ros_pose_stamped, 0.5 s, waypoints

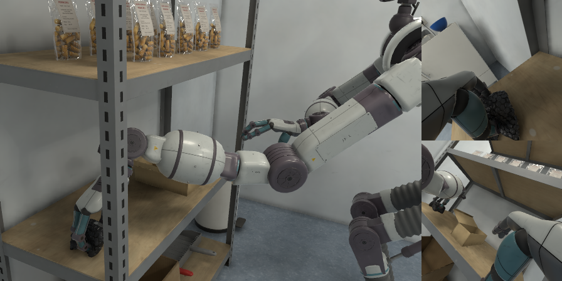R 566 83 125, 57 30 -77, 68 36 64, 119, tips 21 -14 152, 30 130 154, 6 130 154. L 827 693 29, 1 -1 -100, -9 -100 1, 40, tips 23 -35 151, 30 -90 154, 6 -101 154. Camera 274 1335 601, 34 -88 -34, -92 -39 7
right_pose: {position: {x: 0.5660, y: 0.0828, z: 0.1254}, orientation: {x: 0.483, y: 0.807, z: 0.290, w: 0.177}}
right_gripper: {position: 0.1190}
right_thumb: {thumb_x: 0.0214, thumb_y: -0.0141, thumb_z: 0.1517}
right_index: {index_x: 0.0299, index_y: 0.1297, index_z: 0.1536}
right_middle: {middle_x: 0.0058, middle_y: 0.1304, middle_z: 0.1545}
left_pose: {position: {x: 0.8271, y: 0.6926, z: 0.0290}, orientation: {x: 0.999, y: -0.043, z: 0.006, w: 0.006}}
left_gripper: {position: 0.0404}
left_thumb: {thumb_x: 0.0228, thumb_y: -0.0350, thumb_z: 0.1512}
left_index: {index_x: 0.0296, index_y: -0.0904, index_z: 0.1540}
left_middle: {middle_x: 0.0060, middle_y: -0.1014, middle_z: 0.1536}

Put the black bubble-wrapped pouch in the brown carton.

right_pose: {position: {x: 0.5660, y: 0.0829, z: 0.1253}, orientation: {x: 0.482, y: 0.807, z: 0.290, w: 0.177}}
right_thumb: {thumb_x: 0.0213, thumb_y: -0.0141, thumb_z: 0.1516}
right_index: {index_x: 0.0300, index_y: 0.1295, index_z: 0.1536}
right_middle: {middle_x: 0.0057, middle_y: 0.1302, middle_z: 0.1545}
left_pose: {position: {x: 0.8265, y: 0.6916, z: 0.0580}, orientation: {x: 0.999, y: -0.052, z: 0.009, w: -0.006}}
left_gripper: {position: 0.0386}
left_thumb: {thumb_x: 0.0221, thumb_y: -0.0298, thumb_z: 0.1525}
left_index: {index_x: 0.0295, index_y: -0.0856, index_z: 0.1543}
left_middle: {middle_x: 0.0059, middle_y: -0.0941, middle_z: 0.1531}
